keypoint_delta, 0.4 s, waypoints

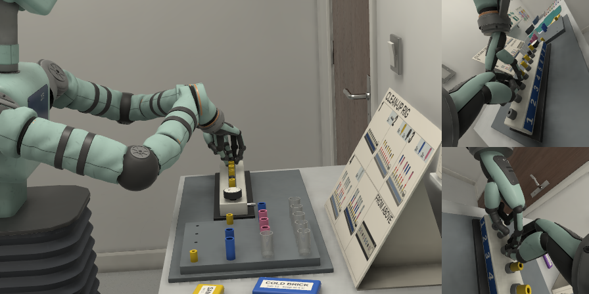R -10 498 1736, 5 100 4, 77 -7 64, 9, tips 12 28 104, 20 50 106, 4 49 105. L -33 507 1785, 19 95 -25, -61 31 73, 0, tips 28 -65 80, 25 -92 102, 5 -34 53. Base. Camera 576, -2 26 97, 100 7 0

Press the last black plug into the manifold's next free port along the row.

R502501500485501487515498512t500489500i499514499m500512500 L501480498494502510495504510t500499500i496531504m500499500 B500500500
